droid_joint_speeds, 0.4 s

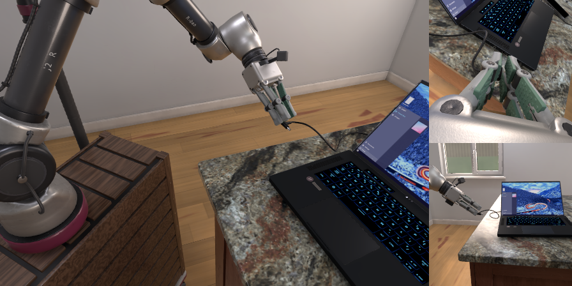R joints -68 31 107 -57 66 -53, 679 353 103, 68 -37 -63, -42 -90 8, 9. Camera 808 -270 505, -36 69 -63, 89 46 -1

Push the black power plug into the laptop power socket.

[-0.02, 0.67, -0.61, -0.06, 0.62, 0.37, 1.00]
